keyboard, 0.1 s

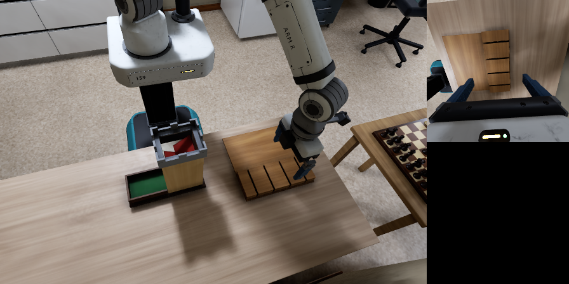R 229 567 324, 0 100 0, 30 0 -95, 110. Base. Camera 709, 4 84 54, 100 -5 0

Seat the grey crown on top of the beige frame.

esc
